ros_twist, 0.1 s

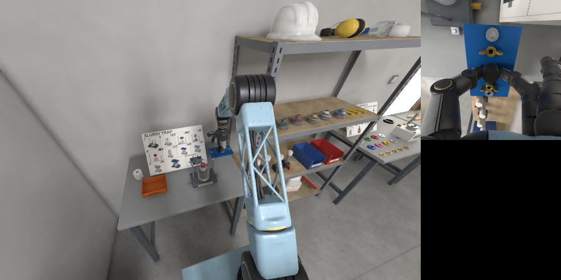R 784 -122 952, 0 0 -100, 100 0 0, 25, tips 0 -26 175, 30 100 175, 0 23 178, -30 99 175. Camera 24 179 1656, 76 -22 -61, -28 -96 0

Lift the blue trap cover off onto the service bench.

twist: {linear: {x: 0.024, y: -0.031, z: -0.198}, angular: {x: 0.00, y: 0.00, z: 0.00}}
gripper: {position: 0.010}
thumb: {thumb_x: 0.000, thumb_y: 0.000, thumb_z: 0.000}
index: {index_x: 0.000, index_y: 0.000, index_z: 0.000}
middle: {middle_x: 0.000, middle_y: 0.000, middle_z: 0.000}
ring: {ring_x: 0.000, ring_y: 0.000, ring_z: 0.000}
